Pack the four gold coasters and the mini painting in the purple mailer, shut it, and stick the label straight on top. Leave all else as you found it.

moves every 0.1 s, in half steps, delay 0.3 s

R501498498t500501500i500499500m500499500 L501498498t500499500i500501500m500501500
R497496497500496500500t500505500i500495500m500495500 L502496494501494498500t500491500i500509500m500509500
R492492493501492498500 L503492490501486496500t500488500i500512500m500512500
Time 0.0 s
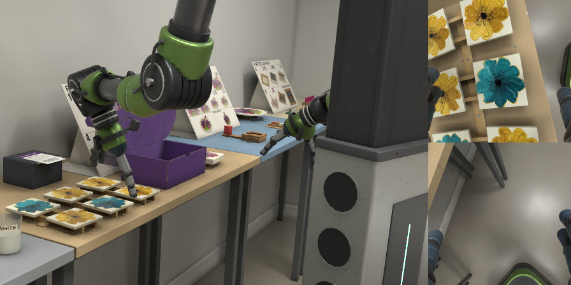C512 R560596664486588546599516498126t500425646i512574647m488574647e581532554 L445596586503590543569529433126t500575645i512426647m488426647e484528507

R483486488501486496500t500504500i500496500m500496500 L503488482502474494500t500489500i500511500m500511500
R476482484501480496500i500501500m500501500 L504484478502466492500t500496501i500503501m500503501
R472478481501476496500t500509503i500493502m500493502 L506482475502460492500t500484502i500512502m500512502
R470478481501476496500t500502500i500497500m500497500 L506480475503458490500t500496500i500503500m500503500
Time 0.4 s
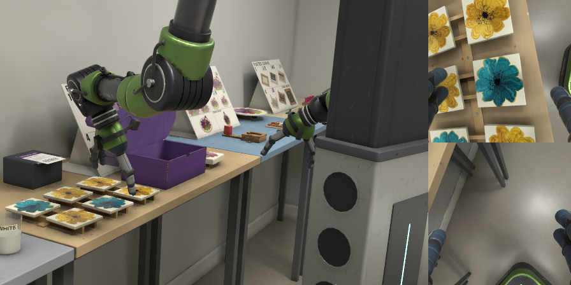C512 R559596664486588545599516501122t500430646i512569647m488569647e581532554 L445596585502590543572528437113t500566646i512436647m488436647e485528506

R470478481501476496500t500510502i500492502m500492502 L506478475501456490500t500485501i500512501m500512501
R470478482501476496500t500519502i500486502m500486502 L504478474501456490500t500506498i500496498m500496498
R468478482501474496500t500497499i500503499m500503499 L504480472503456490500
R468478482502474494500t500502500i500497500m500497500 L506480475503456490500
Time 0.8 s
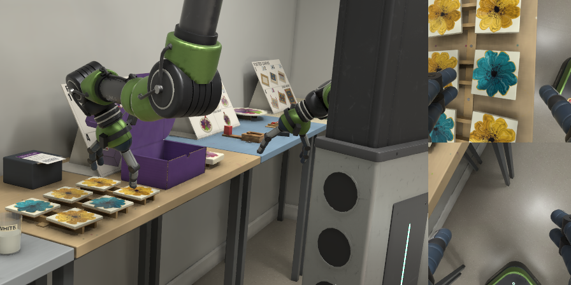C512 R554592661482588544598513514113t500435647i512564648m488564648e581532554 L446593582496590544586525456094t500555647i512444648m488444648e488530500

R468478482502474494500t500487496i500509497m500509497 L506480475503456490500
R470478482501474496500t500493498i500505498m500505498 L506480475503456490500i500499500m500499500
R470478482501474496500 L506480473503456490500
R470476482501474496500 L506480475503456490500
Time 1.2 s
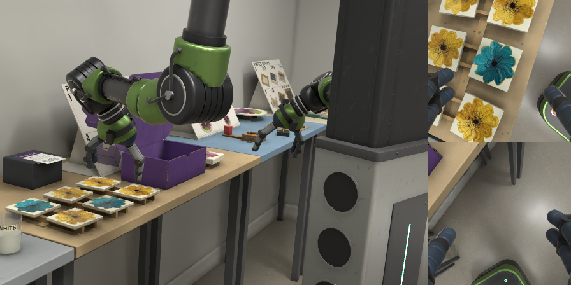C512 R549589658479588542596510527104t500440648i512561648m488561648e581532554 L447590578491590543595521478101t500560646i512441647m488441647e493531494

R470478482499476496500 L506480475503456490500
R468478482499476496500 L506480475503456490500
R468478482501476496500 L506478475503456490500
R470478482502474494500 L506478475503456490500
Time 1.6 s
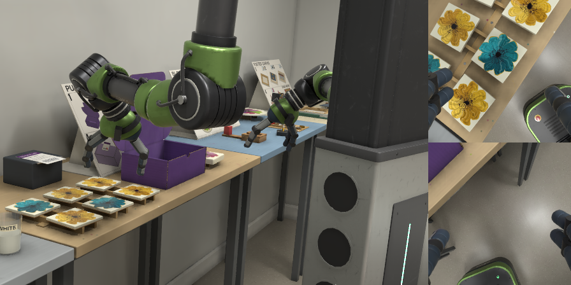C512 R544586655475588539591507542115t500433646i512565647m488565647e582532555 L447586574485590541599515504103t500561645i512440647m488440647e499532488

R470478481502474494500 L506480475503456490500
R470478482501474496500 L506480475503456490500
R468476482501474496500 L506480475503456490500
R470478482501476496500 L506478475503456490500
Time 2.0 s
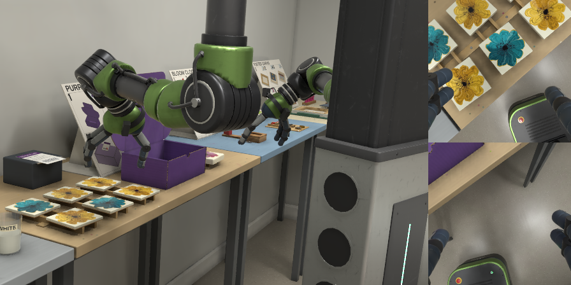C512 R538582652472589535583504556116t500433646i512566647m488566647e582532557 L448582569479590537594508533103t500561645i512440647m488440647e504532482

R472480483501478496500 L505480476502460492500
R476484484499480496500 L504484480500466492500
R485486489499486498500 L502488486502476494500
R491492495
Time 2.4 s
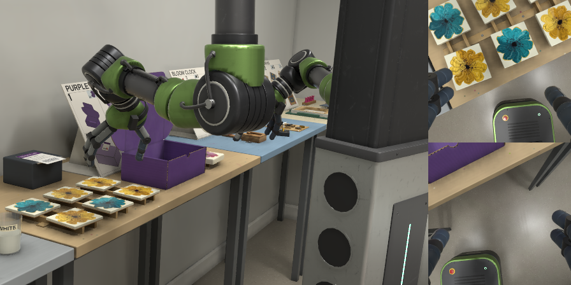C512 R533578649470590532575501567116t500433646i512566647m488566647e582532559 L449579565475591533584503554103t500561645i512440647m488440647e509531477

R497496497500496500500
hold
hold
hold
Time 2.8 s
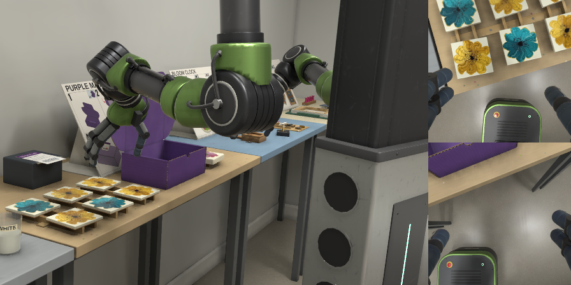C512 R529576648469590529568500573116t500433646i512566647m488566647e581532561 L449577563474592529574500567103t500561645i512440647m488440647e512531474

hold
hold
R503498497 L503498497
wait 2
R501498498 L501500496
hold
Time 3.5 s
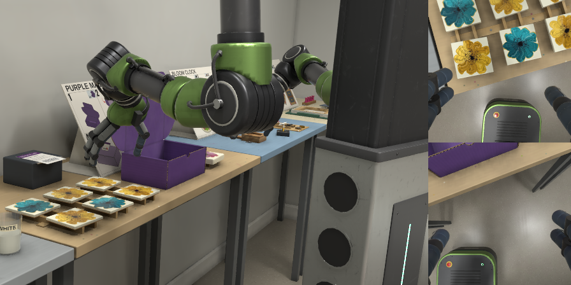C512 R529576647468590529567500574116t500433646i512566647m488566647e581532561 L449577563474592530574500567103t500561645i512440647m488440647e512531474

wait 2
B501497501
B503491505
B505482510
B508473515
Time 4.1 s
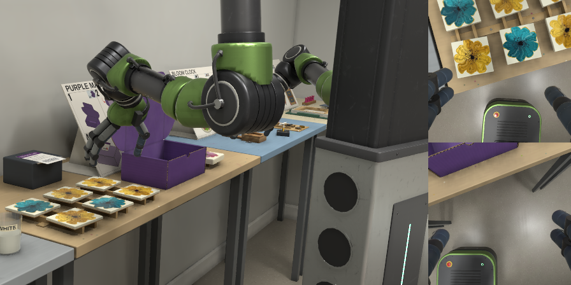C512 R529576647468590529568500574116t500433646i512566647m488566647e581532561 L449577563474592530574499567103t500561645i512440647m488440647e513531474

B511464520
B514456524
B516450528
B517446531
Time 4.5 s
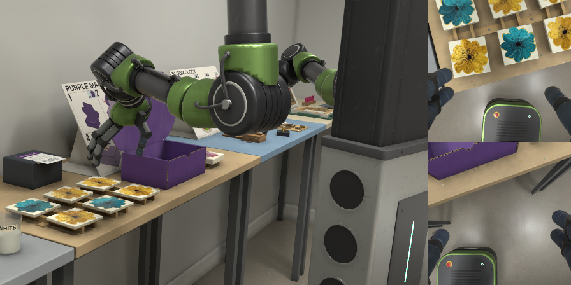C512 R529576652468590529565499576116t500433646i512566647m488566647e584532568 L451577565473592529572499569103t500561645i512440647m488440647e517531479

B518442533
B519439534
B520437535
B520437535
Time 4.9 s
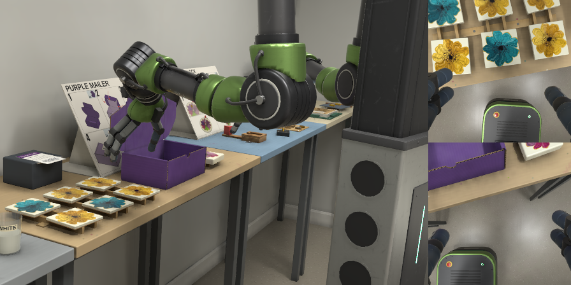C512 R528576668466590526560500580116t500433646i512566647m488566647e589532590 L457577575471592527567500574103t500561645i512440647m488440647e530531496

B520439535
B519442533
B517446531
L499500494500500500500 B515451528
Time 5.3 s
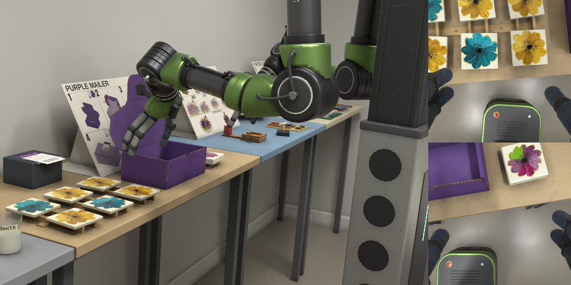C512 R525576689463590522551500586116t500433646i512566647m488566647e594532618 L464577589468592524559499581103t500561645i512440647m488440647e545531519

B513457524
B511464519
B509473515
B506482511
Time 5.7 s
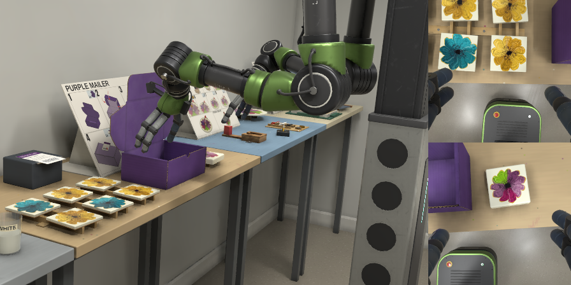C512 R520576709461590518542500591116t500433646i512566647m488566647e595532644 L468577604466592520550500586103t500561645i512440647m488440647e556531540

B503491506
hold
hold
hold
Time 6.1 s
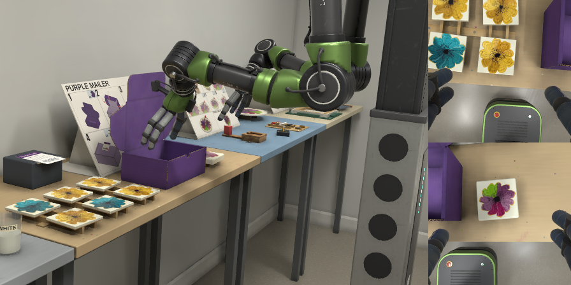C512 R516576720460590516537500593116t500433646i512566647m488566647e595532657 L471577613465592518545500589103t500561645i512440647m488440647e561531551

hold
L502498504
hold
hold
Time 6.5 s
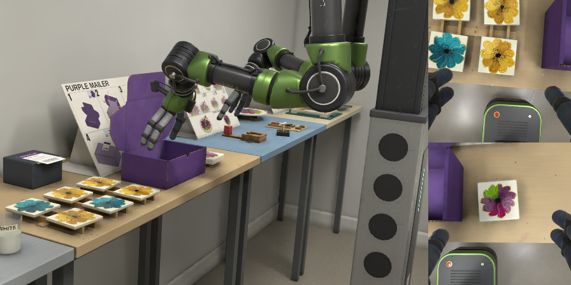C512 R515576719460590516537500593116t500433646i512566647m488566647e594532658 L470577611465592518545500589103t500561645i512440647m488440647e561531552

hold
hold
hold
hold
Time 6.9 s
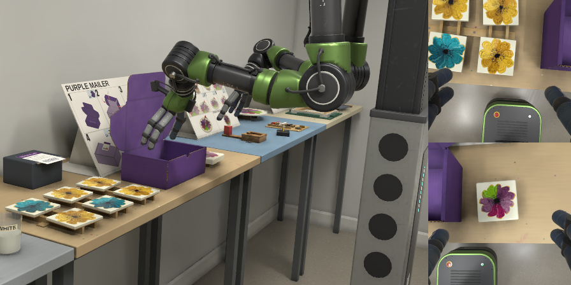C512 R515576720460590516537500593116t500433646i512566647m488566647e594532658 L470577612465592518545500589103t500561645i512440647m488440647e561531552

hold
E503500
E521499
E550497
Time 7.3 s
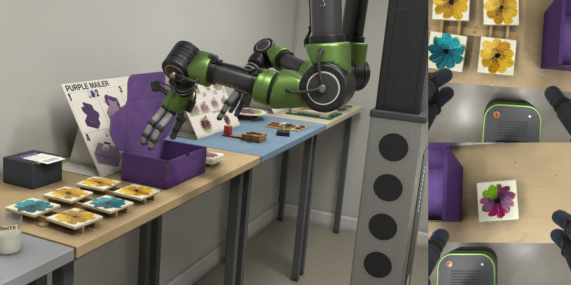C512 R515576720460590516537500593116t500433646i512566647m488566647e594532658 L471577612465592518545500589103t500561645i512440647m488440647e561531552

E577495
E589495
E578496
E550497
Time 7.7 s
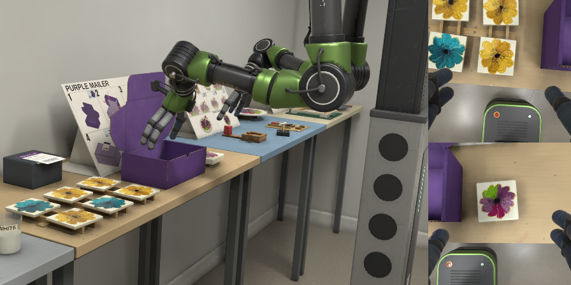C512 R515576720460590516537500593116t500433646i512566647m488566647e594532658 L470577612465592518545500589103t500561645i512440647m488440647e561531552

hold
hold
hold
hold
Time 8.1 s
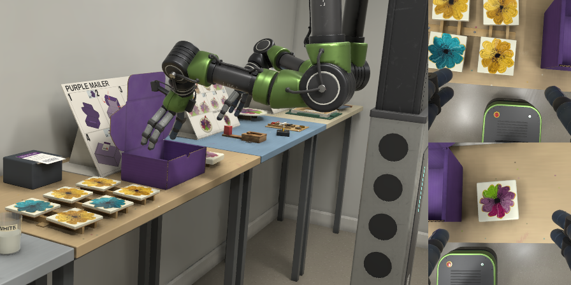C512 R515576720460590516537500593116t500433646i512566647m488566647e594532658 L470577612465592518545500589103t500561645i512440647m488440647e561531552

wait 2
R492512502499500498500 L492514502
R480528505498502496500 L480528505499500498500
R464544509497502495500 L467548510498502496500
R456554511496502493500 L457556513
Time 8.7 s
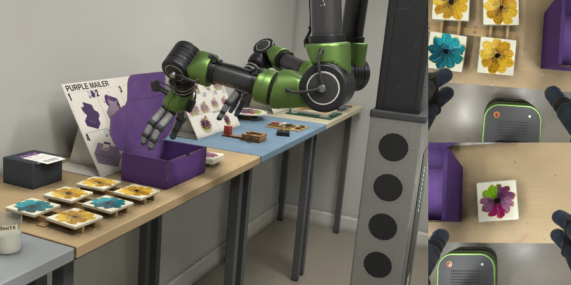C512 R515576720460590516537500593116t500433646i512566647m488566647e594532658 L470577612465592518545500589103t500561645i512440647m488440647e561531552

R456552511498502492500 L459558512498502496500
R466546508498502492500 L467548510
R481528503 L480530505
hold
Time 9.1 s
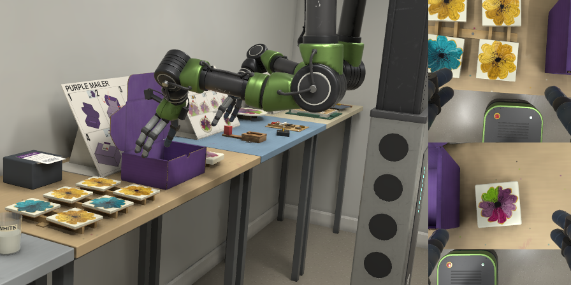C512 R511581721462591515538500593116t500433646i512566647m488566647e591532662 L467583613466592518545500589103t500561645i512440647m488440647e556532554

hold
hold
hold
hold
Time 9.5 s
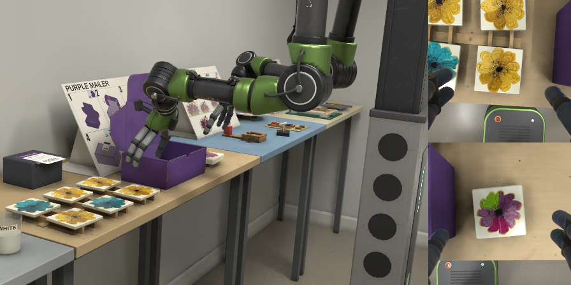C512 R505589723466593514538500592116t500433646i512566647m488566647e588532666 L461591615468593517546500589103t500561645i512440647m488440647e551532557

hold
hold
R500498500
L502498499
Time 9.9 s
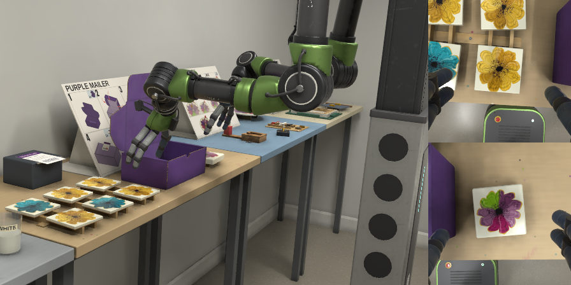C512 R506589722466593514538500592116t500433646i512566647m488566647e588532666 L461591615467593517546500589103t500561645i512440647m488440647e551532557

hold
hold
R497520499 L498520501
R494542501 L495542503
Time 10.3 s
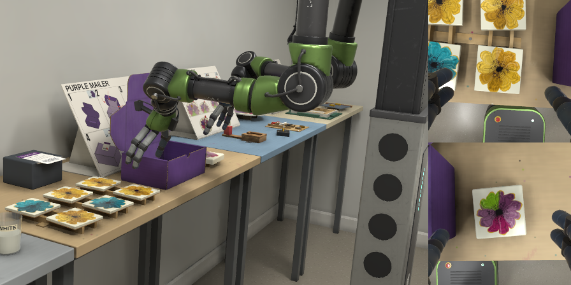C512 R505589723466593514538500592116t500433646i512566647m488566647e588532666 L461591615467593517546500589103t500561645i512440647m488440647e551532557

R490566503 L491566504
R488576504 L487578506
R487576505 L487576506
R487568505 L487568506498500501500
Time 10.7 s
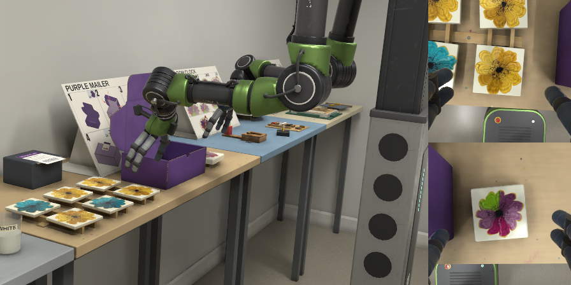C512 R504593723466593514538500592116t500433646i512566647m488566647e587531666 L460595616468593517546500589103t500561645i512440647m488440647e550532557

R487556505 L487556505
R487548502 L487546506
R488536504 L489536505
R492528502 L491528504
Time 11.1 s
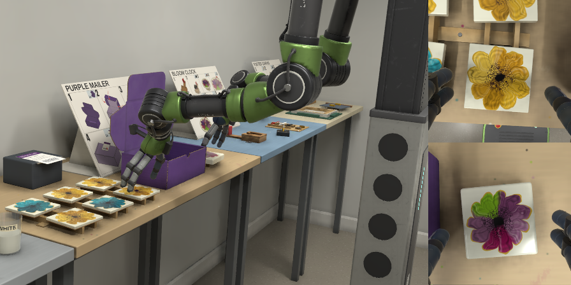C512 R502606724466593514538500592116t500433646i512566647m488566647e584531670 L458608617468593517546500589103t500561645i512440647m488440647e545532559

R495516503 L496518502
hold
hold
hold
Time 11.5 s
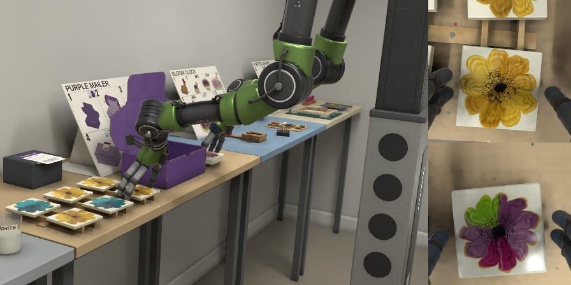C512 R500613725466593514539500592116t500433646i512566647m488566647e580530673 L456614618467593516546501589103t500561645i512440647m488440647e541532561

L501498497
hold
R501498497t500508500i500491500m500491500 Lt500491500i500508500m500508500
Rt500511500i500488500m500488500 Lt500488500i500512500m500512500
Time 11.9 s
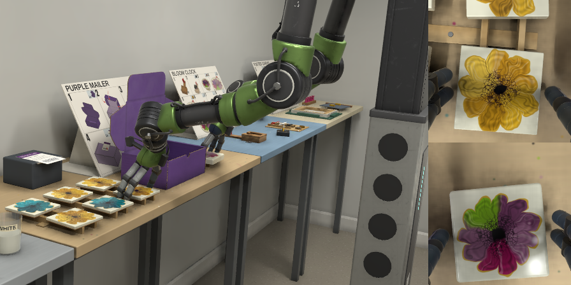C512 R499613725466593514538500592116t500433646i512566647m488566647e580530674 L456615618467593516546501589103t500561645i512440647m488440647e540532561

Rt500511500i500488500m500488500 Lt500488500i500512500m500512500
Rt500504500i500499500m500499500 Lt500498500i500501500m500501500
Rt500503501i500498501m500498501 Lt500495501i500503501m500503501
Rt500508501i500494501m500493501 Lt500490501i500507501m500507501
Rt500513501i500488501m500488501 Lt500486500i500510500m500510500
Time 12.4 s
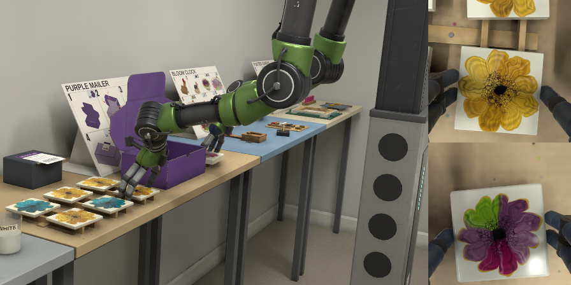C512 R499613725466593514538500592097t500442646i512556646m488556646e580530674 L455615618467593516546501589087t500552645i512448646m488448646e540532561

Li500510500m500510500
R505492497t500513501i500488501m500488501 L504492498t500486499i500512500m500512500
R509478496 L507482496
R519452493 L514462493
R529422487 L523438488
R532400479 L529416483
R528390466 L535404480
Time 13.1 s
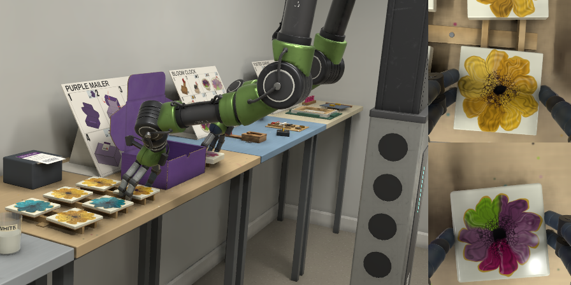C512 R500612724466593514538500592095t500444646i512555647m488556647e580530673 L456614618467593516546501589085t500551645i512449647m488449647e541532561

R503406447 L535406480
R467442425498502501500 L529416483
R434474408498504501500 L521440487
R417492401 L510466493
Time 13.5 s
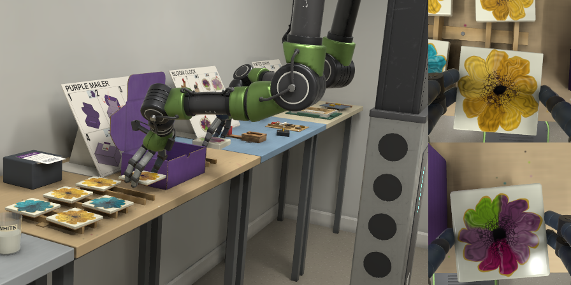C512 R504600722466593514538500592095t500444646i512555647m488556647e587532666 L459604616467593516546501589085t500551645i512449647m488449647e548532558

R413498398500504500500
R415500397500504500500
R415500397498504501500
R415498397499504503500
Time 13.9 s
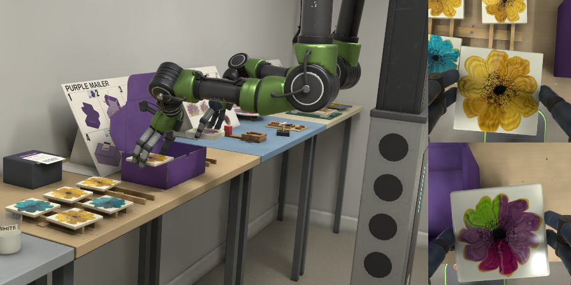C512 R496590707467593515540500592095t500444646i512555647m488555647e589532662 L464590613467593516546501589085t500551645i512449647m488449647e554532555

R420498404499504503500
R431498416499504503500
R450500440
R472498467
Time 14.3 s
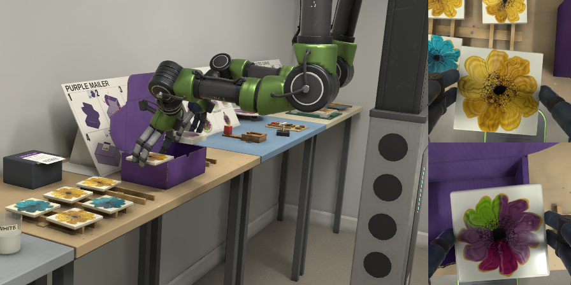C512 R483590692468593516542500591095t500444646i512555647m488555647e586532662 L464590613467593516546501589085t500551645i512449647m488449647e554532555

hold
hold
hold
hold
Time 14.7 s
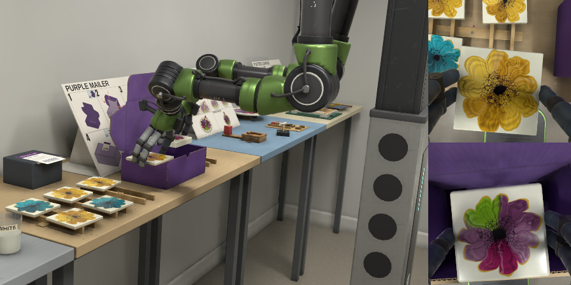C512 R471590678467593516544500590095t500444646i512555647m488555647e581531662 L464590613467593516546501589085t500551645i512449647m488449647e554532555

hold
hold
R503500501
hold
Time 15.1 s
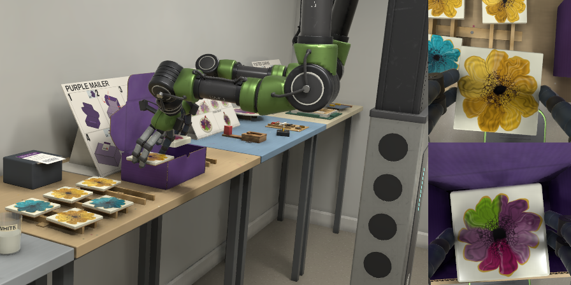C512 R471590678467593516544500590095t500444646i512555647m488555647e581531662 L464590613467593516546501589085t500551645i512449647m488449647e554532555

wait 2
R498518501
R493540504502500499500
R487566506
R484580508501500497500
R484584508
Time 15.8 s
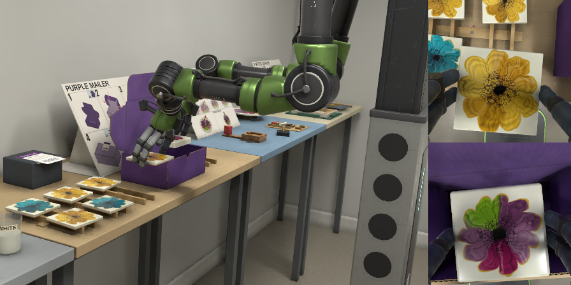C512 R471591678467593516544500590095t500444646i512555647m488555647e580531662 L464590613467593516546501589085t500551645i512449647m488449647e554532555

R486580507
R491564504
R499550503
R503534501
